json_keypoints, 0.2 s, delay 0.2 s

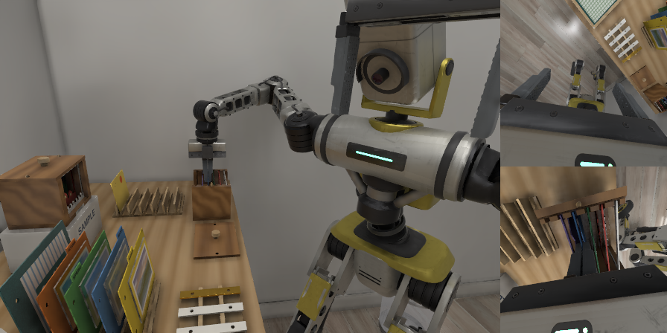R 187 -473 110, -1 0 -100, -83 55 1, 1. L 382 130 416, 0 0 -100, 0 -100 0, 110. Base. Camera 656 228 448, -64 -69 -33, -74 67 4
{"right": {"points": [187.8, -472.6, 230.0, 195.7, -478.3, 109.9, 178.2, -466.7, 110.1]}, "left": {"points": [382.3, 129.6, 535.5, 382.4, 64.6, 415.6, 382.4, 194.6, 415.5]}, "base": [0.0, 0.0, 0.000]}

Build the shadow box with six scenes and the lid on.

{"right": {"points": [187.9, -472.4, 227.3, 195.6, -478.0, 107.3, 178.9, -466.9, 107.3]}, "left": {"points": [382.2, 129.7, 535.5, 382.4, 64.7, 415.5, 382.3, 194.7, 415.4]}, "base": [-0.2, 0.1, 0.000]}
